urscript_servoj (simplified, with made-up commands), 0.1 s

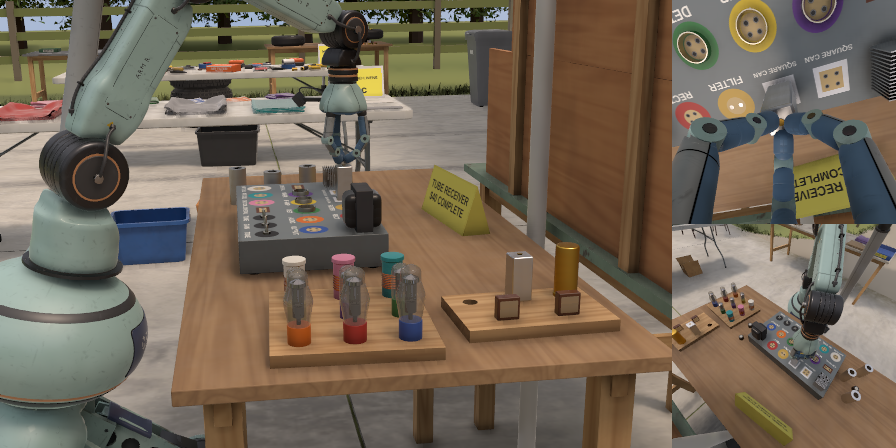R joints -28 16 89 -6 67 -12, 437 226 153, -2 -1 -100, 74 67 -2, 6, tips 0 -13 144, 8 4 143, -9 5 143. Torso joints 147. Base. Camera 188 -1429 459, 13 96 -26, 99 -14 -2
servoj([-0.4897, 0.2748, 1.5455, -0.0989, 1.1624, -0.2132])
rq_move(245)
set_thumb([0.000, -0.013, 0.144])
set_index([0.008, 0.004, 0.143])
set_middle([-0.009, 0.005, 0.143])
set_torso([0.147])
set_base([0.000, 0.000, 0.0000])

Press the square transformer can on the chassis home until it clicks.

servoj([-0.5472, 0.2864, 1.5020, -0.1105, 1.2126, -0.0856])
rq_move(188)
set_thumb([0.000, -0.030, 0.146])
set_index([0.026, 0.015, 0.146])
set_middle([-0.026, 0.015, 0.146])
set_base([0.000, 0.000, -0.0001])
